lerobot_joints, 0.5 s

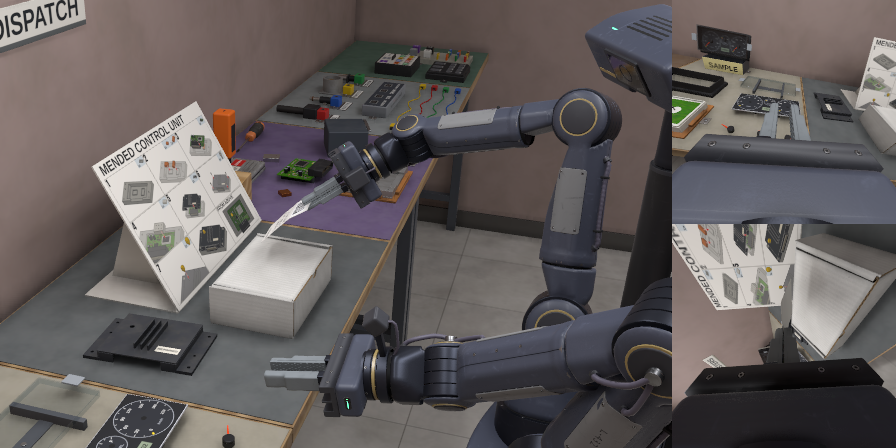R joints 4 1 -15 100 44 41 21, 524 -297 188, 75 42 -51, -54 -5 -84, 0. L joints -3 -14 20 147 -137 41 139, 414 187 163, 98 4 -18, 5 -100 7, 16. Torso joints 346. Base. Camera 121 1017 788, 23 -88 -42, -96 -27 3
{"right_j1.pos": 3.9, "right_j2.pos": 1.0, "right_j3.pos": -15.2, "right_j4.pos": 100.5, "right_j5.pos": 43.8, "right_j6.pos": 41.4, "right_j7.pos": 20.6, "right_grip.pos": 0, "left_j1.pos": -2.7, "left_j2.pos": -13.6, "left_j3.pos": 20.1, "left_j4.pos": 147.3, "left_j5.pos": -137.2, "left_j6.pos": 40.9, "left_j7.pos": 138.5, "left_grip.pos": 15, "t1.pos": 345.8, "forward.pos": 0.0, "left.pos": 0.0, "turn_left.pos": 0.0}

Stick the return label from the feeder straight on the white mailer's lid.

{"right_j1.pos": -0.9, "right_j2.pos": 3.7, "right_j3.pos": -9.8, "right_j4.pos": 107.6, "right_j5.pos": 44.9, "right_j6.pos": 22.0, "right_j7.pos": 25.5, "right_grip.pos": 0, "left_j1.pos": -2.7, "left_j2.pos": -13.6, "left_j3.pos": 20.0, "left_j4.pos": 147.3, "left_j5.pos": -137.2, "left_j6.pos": 40.8, "left_j7.pos": 138.6, "left_grip.pos": 15, "t1.pos": 345.8, "forward.pos": 0.0, "left.pos": 0.1, "turn_left.pos": 0.0}
